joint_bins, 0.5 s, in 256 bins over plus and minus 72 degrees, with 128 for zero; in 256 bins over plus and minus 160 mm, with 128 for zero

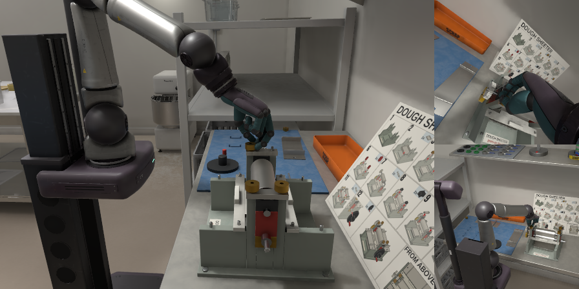R joints 75 1 49 114 26 33 -41, 463 -135 186, 1 1 -100, 100 -6 0, 0, tips 29 50 117, 23 58 124, 5 61 125, -10 43 56, -22 42 51. Torso joints 575. Base. Camera 449 -843 439, -9 94 -34, 100 8 -2

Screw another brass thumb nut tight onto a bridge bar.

127 128 128 128 125 128 131 103 122 112 130 128 136 129 128 135 129 128 126 133 128 127 131 128 128 128 128
